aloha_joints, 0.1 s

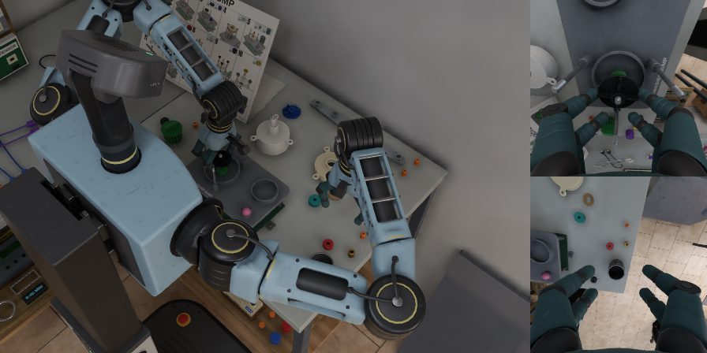R joints 81 71 -69 126 -85 102 -45, 380 -262 224, 0 0 -100, 18 -98 0, 62, tips 18 -39 131, 19 39 131, -19 38 131, -19 -39 131. L joints 116 23 -119 125 -79 75 -85, 331 93 137, 0 21 -98, -100 -5 -1, 48, tips 19 31 131, 19 -32 131, -19 -22 129, -19 21 130. Torso joints 748. Base. Camera -216 -598 1230, 43 41 -81, 69 -72 0
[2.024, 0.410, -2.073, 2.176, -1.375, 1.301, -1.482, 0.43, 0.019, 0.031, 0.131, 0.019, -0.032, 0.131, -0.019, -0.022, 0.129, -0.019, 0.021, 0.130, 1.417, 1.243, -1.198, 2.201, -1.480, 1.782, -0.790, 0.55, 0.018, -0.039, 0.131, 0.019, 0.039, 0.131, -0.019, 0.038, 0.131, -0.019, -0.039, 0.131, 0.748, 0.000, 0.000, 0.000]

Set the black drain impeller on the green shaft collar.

[2.010, 0.404, -2.087, 2.174, -1.395, 1.288, -1.475, 0.29, 0.019, 0.025, 0.130, 0.019, -0.021, 0.129, -0.019, -0.021, 0.129, -0.019, 0.021, 0.130, 1.417, 1.243, -1.199, 2.201, -1.480, 1.783, -0.789, 0.55, 0.018, -0.039, 0.131, 0.019, 0.039, 0.131, -0.019, 0.038, 0.131, -0.019, -0.038, 0.131, 0.748, 0.000, 0.000, 0.000]
